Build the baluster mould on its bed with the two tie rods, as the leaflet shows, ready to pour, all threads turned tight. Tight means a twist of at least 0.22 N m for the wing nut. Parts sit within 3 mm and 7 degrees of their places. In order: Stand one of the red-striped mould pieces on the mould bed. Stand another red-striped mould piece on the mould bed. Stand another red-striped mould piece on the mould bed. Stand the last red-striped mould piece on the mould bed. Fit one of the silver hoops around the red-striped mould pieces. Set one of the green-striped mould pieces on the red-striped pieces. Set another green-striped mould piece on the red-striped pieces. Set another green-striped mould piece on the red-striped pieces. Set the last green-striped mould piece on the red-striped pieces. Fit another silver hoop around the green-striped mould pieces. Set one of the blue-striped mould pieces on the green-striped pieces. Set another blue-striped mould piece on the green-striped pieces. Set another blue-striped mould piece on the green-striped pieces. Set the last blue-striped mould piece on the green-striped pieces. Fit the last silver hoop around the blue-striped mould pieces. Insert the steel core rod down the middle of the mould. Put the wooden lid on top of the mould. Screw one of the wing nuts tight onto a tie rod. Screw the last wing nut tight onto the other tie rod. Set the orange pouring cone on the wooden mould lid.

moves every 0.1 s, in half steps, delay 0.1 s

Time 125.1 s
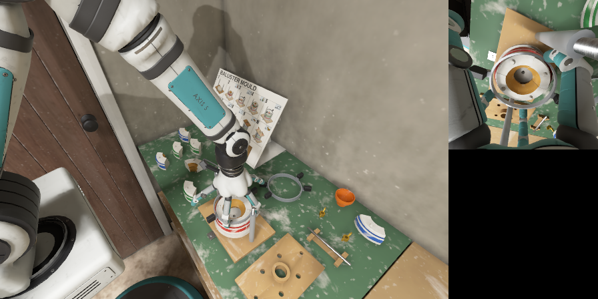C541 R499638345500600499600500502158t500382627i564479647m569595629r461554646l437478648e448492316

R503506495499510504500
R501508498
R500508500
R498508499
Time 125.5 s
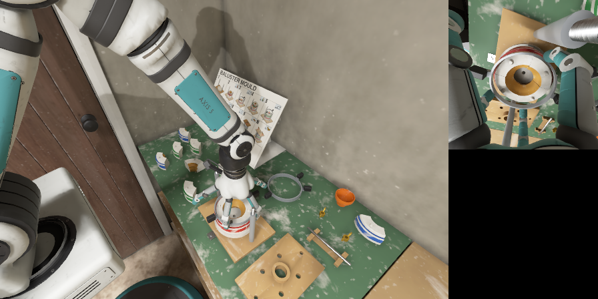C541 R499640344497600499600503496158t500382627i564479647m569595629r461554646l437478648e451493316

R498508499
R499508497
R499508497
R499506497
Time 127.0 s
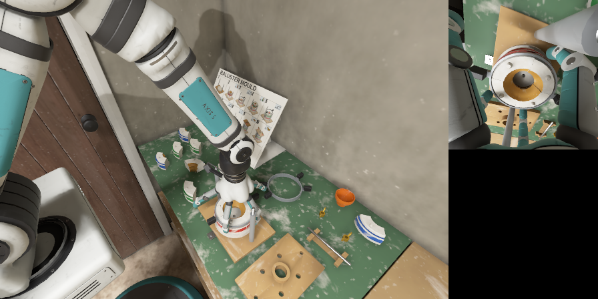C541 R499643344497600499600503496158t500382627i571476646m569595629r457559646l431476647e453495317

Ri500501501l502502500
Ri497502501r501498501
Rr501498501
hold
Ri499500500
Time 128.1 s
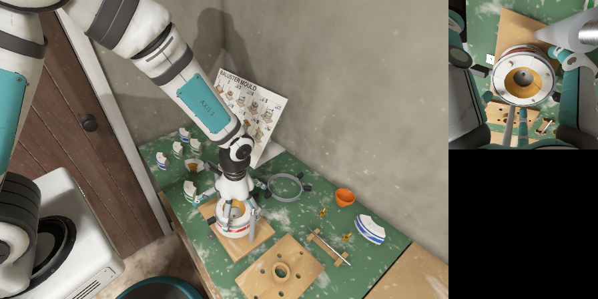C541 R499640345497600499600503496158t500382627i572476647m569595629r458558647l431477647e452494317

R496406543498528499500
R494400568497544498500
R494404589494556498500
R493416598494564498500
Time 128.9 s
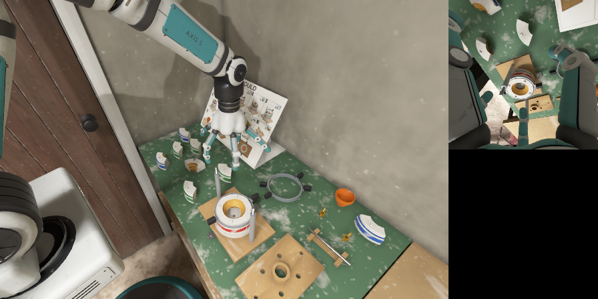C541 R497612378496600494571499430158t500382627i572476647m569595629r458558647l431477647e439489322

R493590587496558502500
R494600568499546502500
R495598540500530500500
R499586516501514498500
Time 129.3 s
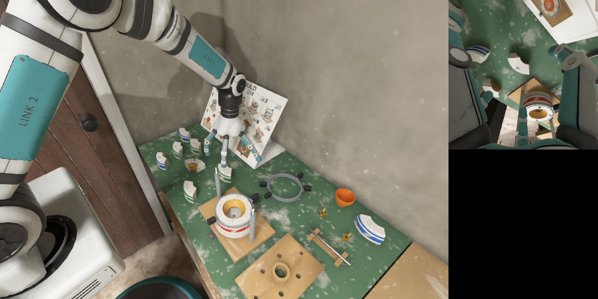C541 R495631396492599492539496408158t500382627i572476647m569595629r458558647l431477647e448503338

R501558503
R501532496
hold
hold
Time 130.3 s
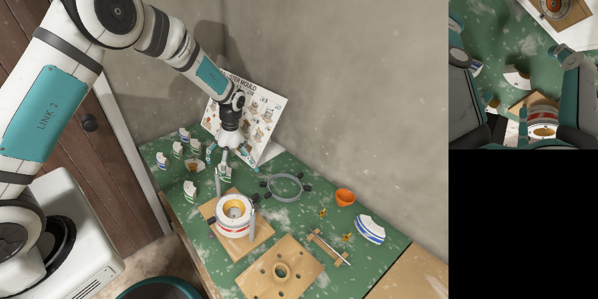C541 R495642397492599493536496407158t500382627i570477647m569595629r459556647l434478647e452511344

Ri489504501r508489500l513504500
Ri490503501r508489499l512504499
Ri491503501r508490499l512504499
Ri491503501l508503499
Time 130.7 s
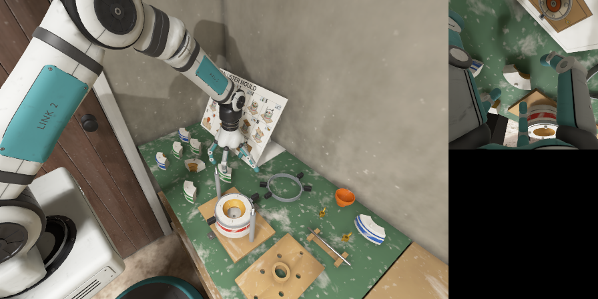C541 R495642397492599493536496407158t500382627i555482649m569595629r470541648l451484648e452511344

Ri491503500l505502499
Ri491503500
Ri491503500
Ri491503500
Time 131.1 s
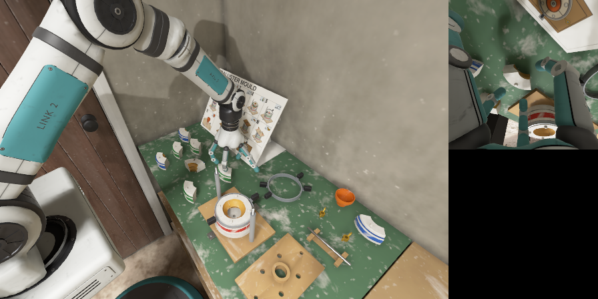C541 R495642397492599493536496407158t500382627i544486649m569595629r475535647l459486647e452511344

Ri491503499
Ri491503499
Ri491503499
Ri491503499
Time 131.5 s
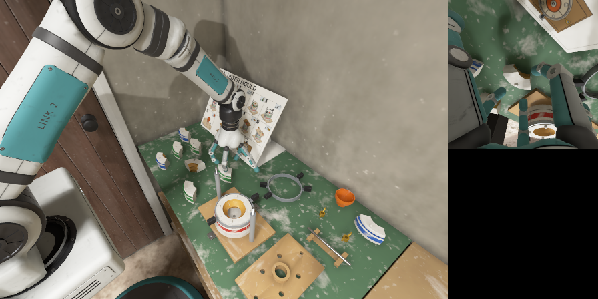C541 R495642397492599493536496407158t500382627i534489649m569595629r475535647l459486647e452511344

Ri491503498
Ri493502498
hold
hold
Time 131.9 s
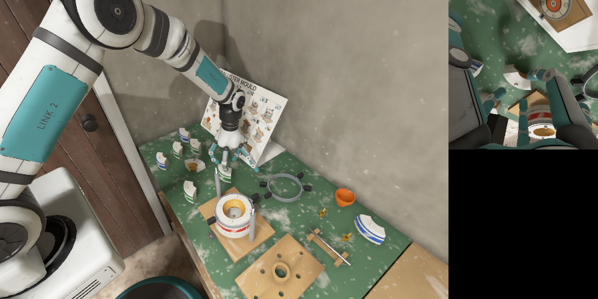C541 R495642397492599493536496407158t500382627i523492647m569595629r475535647l459486647e452511344

R497504498
R493512496
R488526492
R486536488
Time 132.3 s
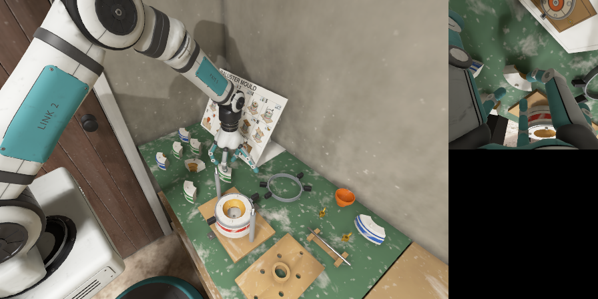C541 R495644397492599493536496407158t500382627i522493647m569595629r475535647l459486647e452511345

R484542487
R484542487
R489530488
R494516491
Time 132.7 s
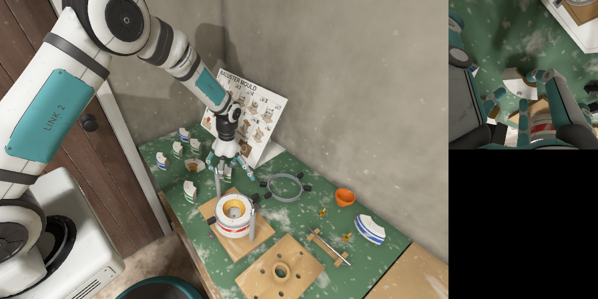C541 R491653395492599493536496407158t500382627i522493647m569595629r475535647l459486647e453514347

R498506496
hold
hold
hold
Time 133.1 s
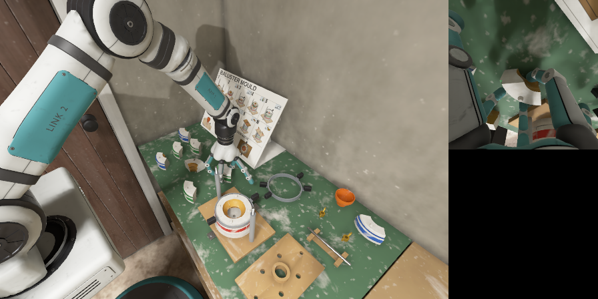C541 R491655394492599493536496407158t500382627i522493647m569595629r475535647l459486647e453515347

Ri495502500r504494500l506502501
hold
Ri495502500r504494500l507502500
Ri495502500r505493500l508503499
Ri495502500
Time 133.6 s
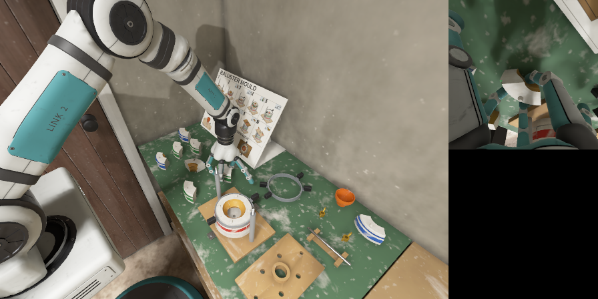C541 R491655394492599493536496407158t500382627i517495647m569595629r479529647l465489647e453515347

Ri495502500
Ri495502500r501498499
Ri495502499r502497498l502500500
Ri495501499l503501500
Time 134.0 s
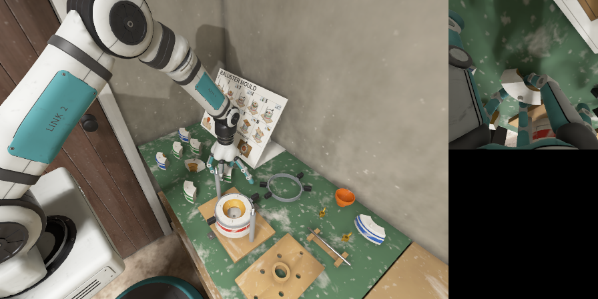C541 R491655394492599493536496407158t500382627i513496648m569595629r481526647l469490647e453515347

Ri494501499r503496497l505501500
Rr504495497l506501499
Ri494502498l507501499
R499498497i492503497r505495498l507501498
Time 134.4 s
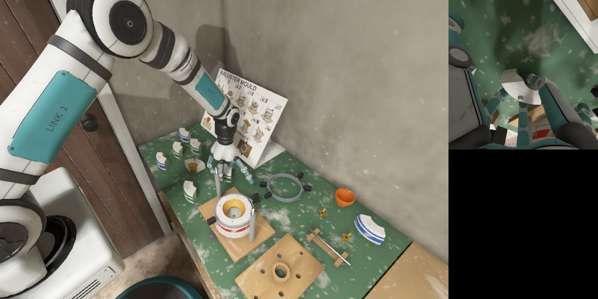C541 R491655394492599493536496407158t500382627i513496649m569595629r482525646l471490647e453515347

R499490497
R499478497
R501448496
R501418496
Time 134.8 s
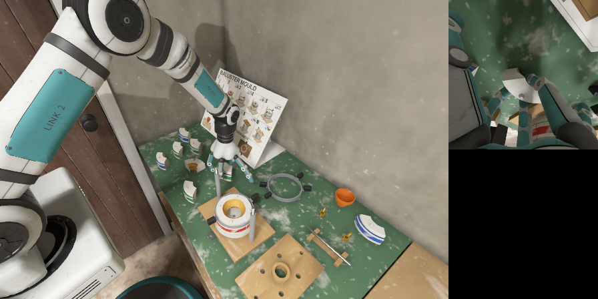C541 R491652394492599493536496407158t500382627i514495651m569595629r483524646l472490647e453514347

R501394496
R500388488500498500500
R503388466500490500500
R506390439502480501500
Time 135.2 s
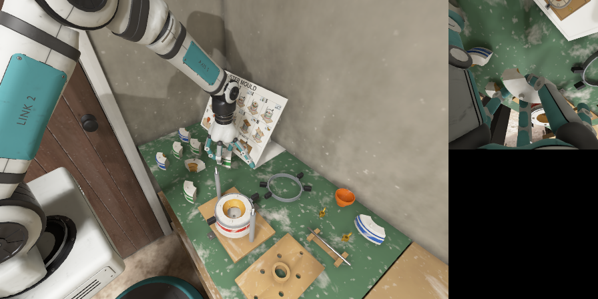C541 R491630393493600493537497407158t500382627i514495651m569595629r483524646l472490647e447502339

R509396413502472501500
R510406394501466498500
R511426381501460498500
R511450373501458498500
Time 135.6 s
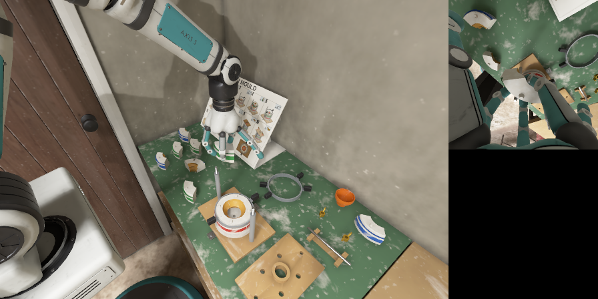C541 R493609374495600494556498417158t500382627i514495651m569595629r483524646l472490647e438489322

R513492372501458498500
R513532375503458499500
R512568383503462499500
R509590398501466498500
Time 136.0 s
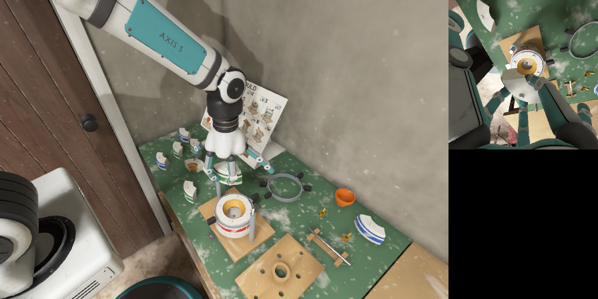C541 R495610347498600495579499439158t500382627i514495651m569595629r483524646l472490647e431483308

R506596430501476498500
R503590459500488500500
R500562481498496499500
R499534494498498499500
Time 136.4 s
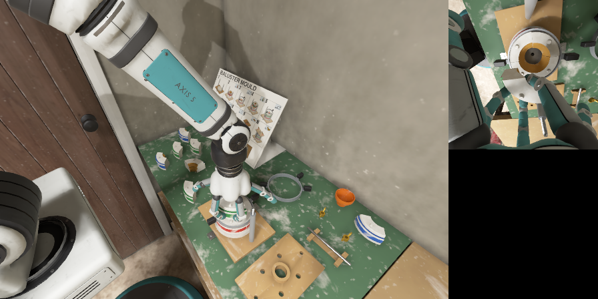C541 R497630334498600496587500451158t500382627i514495651m569595629r483524646l472490647e441486308

R498510499
hold
hold
hold
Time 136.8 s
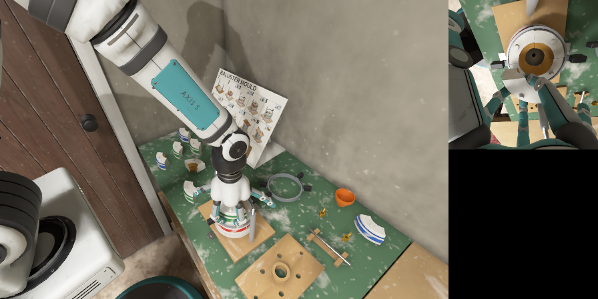C541 R497632334499600495587499451158t500382627i514495651m569595629r483524646l472490647e444488310

hold
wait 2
R498502499506500502500
R499506497511500502500
R499510497
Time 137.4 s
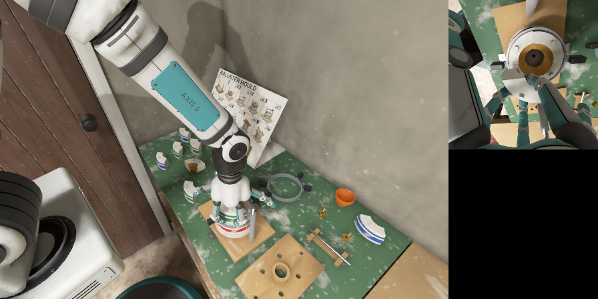C541 R497633334498600498587501451158t500382627i514495651m569595629r483524646l472490647e444488310

R499510497
R498508499
R499508497
R499508497
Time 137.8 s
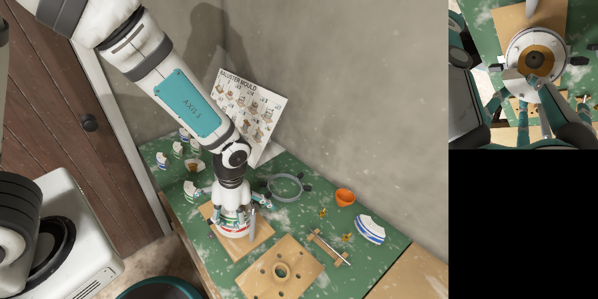C541 R497635334498600500587502451158t500382627i514495651m569595629r483524646l472490647e446489310

R499508497
hold
hold
hold
hold
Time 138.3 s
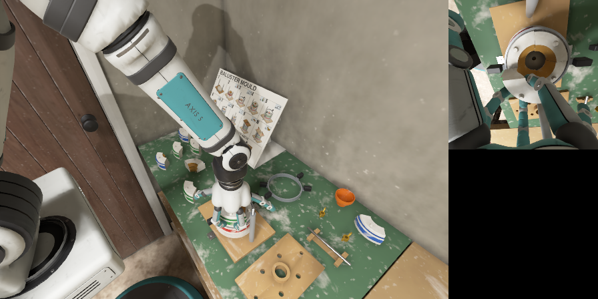C541 R497637334498600500587502451158t500382627i514495651m569595629r483524646l472490647e447489310

hold
Rt500505505i504499501m498496503r497505499l494498499
Rt500509508i505498501m494492507r497504499l495499499
Ri505498501r497504499l495499499
Rt500501502i505498500r495506501l493498500
Rt500500501i505498500r494508501l492498500
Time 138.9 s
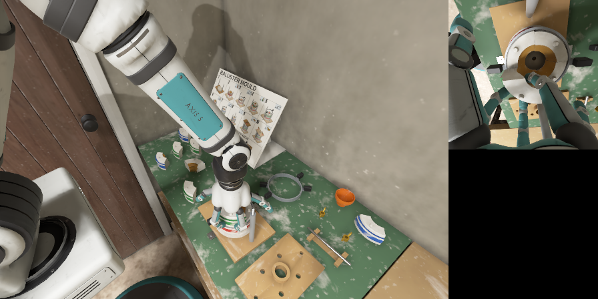C541 R497637334498600500587502451153t500389634i518494651m565589635r481527645l468489646e447489310

Rt500498499i506499500r495506501l493498501
Rt500497498i506499500r497503501
Ri505499500r499501501
Ri503499499l499500500
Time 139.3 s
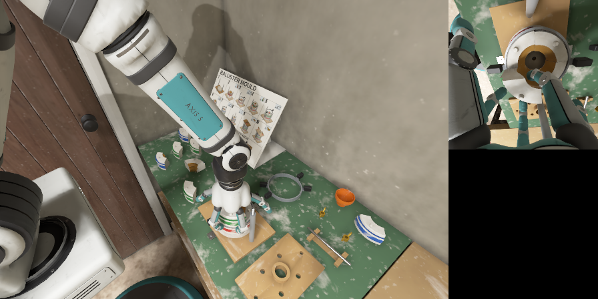C541 R497637334498600500587502451158t500387633i524493651m563587636r475534646l460487647e447489310

Ri500499499
Ri499500498
Ri498501498
R500498500i498501498
R501490503i497501498
R501480506
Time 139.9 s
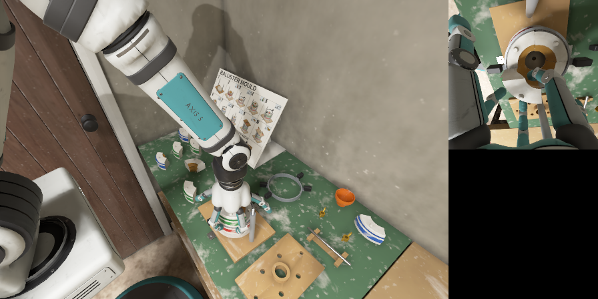C541 R497637334498600500587502451158t500385632i524492649m563587636r475535647l459487647e447489310

R501464510
R499454516i499500499
R497454519500502500500
R490458522499508502500
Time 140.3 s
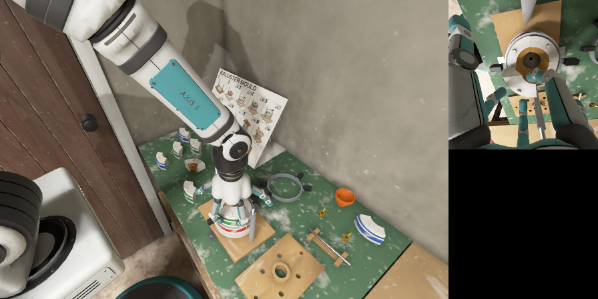C541 R497630337498600500587502451158t500385632i522493647m563587636r475535647l459487647e443487309

R471438536497522501500
R450416554497536501500
R431416569494550501500
R421434580493558503500
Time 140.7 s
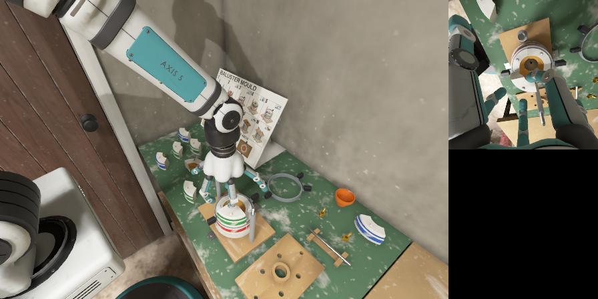C541 R492617345498600499579501439158t500385632i521493646m563587636r475535647l459487647e432483307

R418470588493560503500
R417506589495562504500
R422546583496558507500
R431576572497552505500
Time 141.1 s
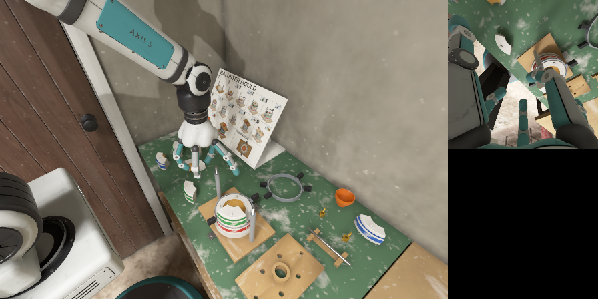C541 R474610363495600495545498411158t500385632i521493646m563587636r475535647l459487647e424481310

R453598550498536503500
R472606527501520503500
R490602508
R497588498
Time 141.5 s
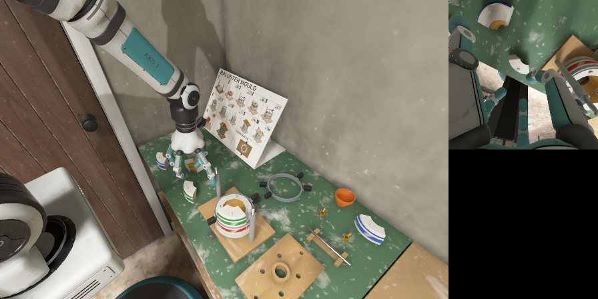C541 R463628375491599494519496402158t500385632i521493646m563587636r475535647l459487647e431488325

R499558494502502501500
R499530497
R499512497
hold
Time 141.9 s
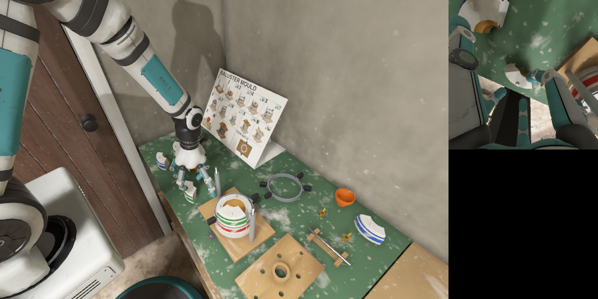C541 R463642375490599494518496402158t500385632i521493646m563587636r475535647l459487647e437494333

hold
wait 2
Rt500520513m497496504
Rt500518511
Rt500515508
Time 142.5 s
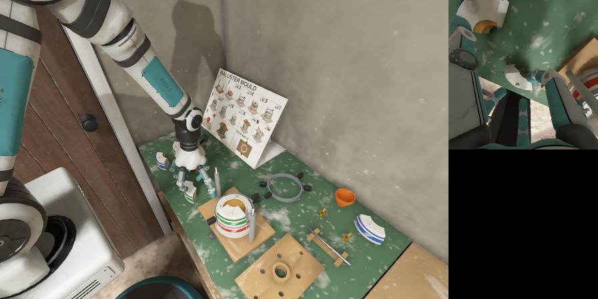C541 R463643375491599495518497402158t500389636i521493646m563587637r475535647l459487647e437494334

Rt500510503
Rt500511503
Rt500512502
Rt500511502
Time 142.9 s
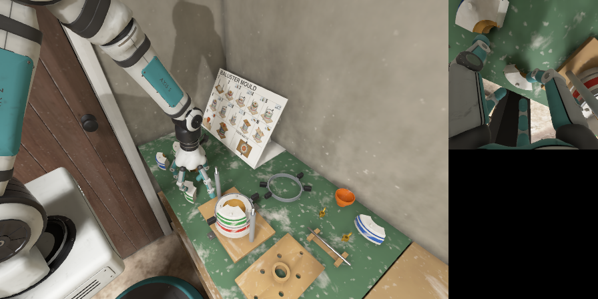C541 R463643375491599495518497402142t500409645i521493646m560583640r475535647l459487647e437494334

hold
Rt500503500
hold
hold
R499504497
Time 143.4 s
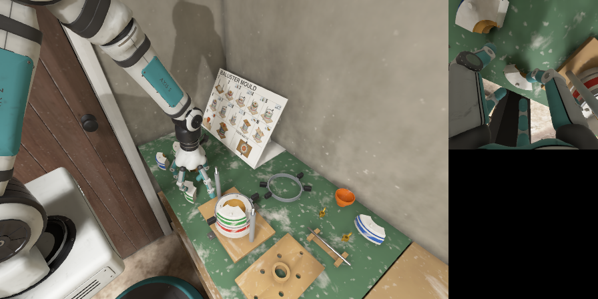C541 R463643375491599495518497402134t500420647i521493646m560583640r475535647l459487647e437494334

R496510495
R490524493
R485538490
R483544489
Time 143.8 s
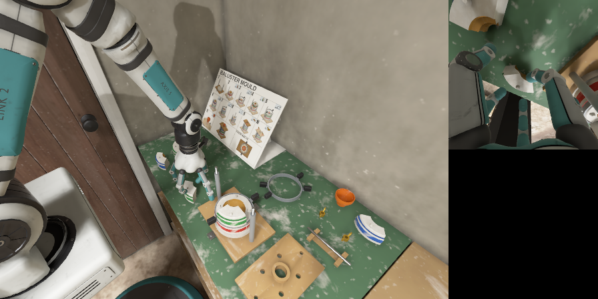C541 R461647374491599495518496402134t500420646i521493646m560583640r475535647l459487647e438495335

R485542490
R488528492
R494516494
R498506496
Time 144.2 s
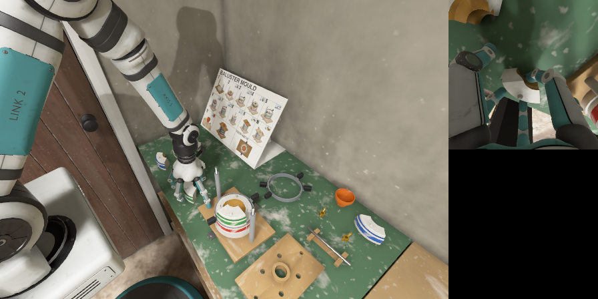C541 R459654373491599495518496402134t500420646i521493646m560583640r475535647l459487647e440500340

hold
hold
Ri495502500r504494501l508502500
Rl507502500
Ri495502500r504494500l507502500
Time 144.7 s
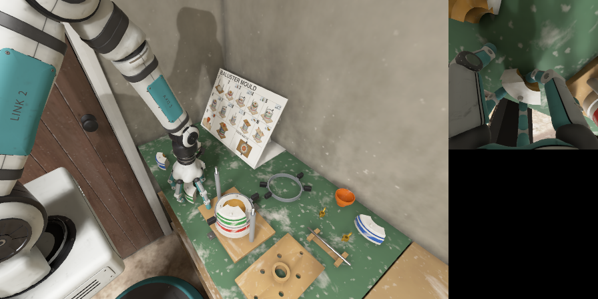C541 R458655373491599495518496402132t500420646i519494647m560583640r476532647l463488647e440500340

Ri495502500r505494499l507502500
Ri495502500
Ri495502500
Ri495501499r501498500
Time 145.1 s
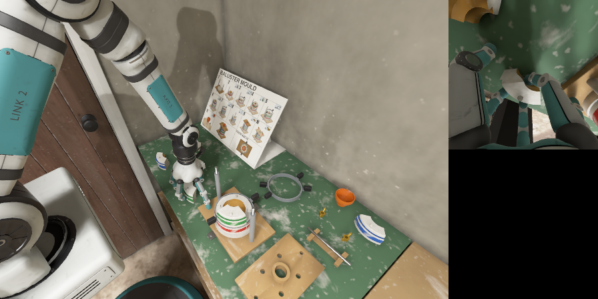C541 R458655373491599495518496402127t500420646i514496647m560583640r481526647l470490647e440500340

Ri494501499r502497499l503501499
Ri494501499r503496499l504502498
Rr503495499l505502497
Ri494501499r504494498l506502497
Ri493502498r504494498l506503497
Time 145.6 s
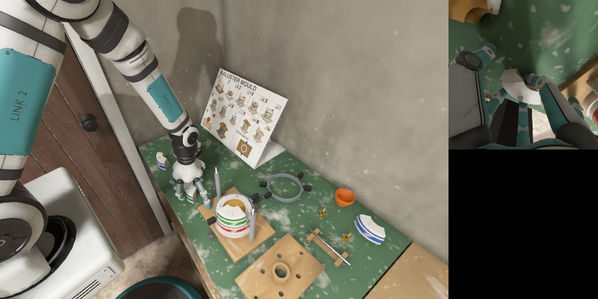C541 R459655373491599495518497402127t500420646i513496649m560583640r481525647l470490647e440500340

R499498497r504494497l506503498
R499490497
R499478497
R501450498
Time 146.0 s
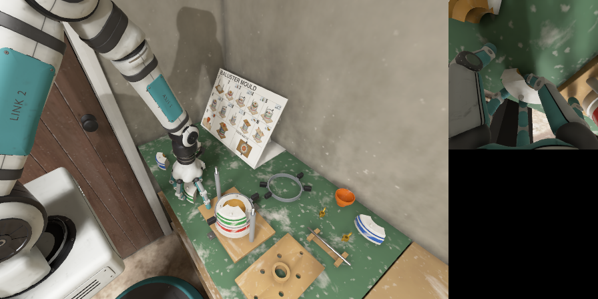C541 R458654373491599495518496402126t500420646i513495650m560583640r482524646l472492646e440500340

R501420498
R504398493500502500500
R510390488501508498500
R531388470501520498500
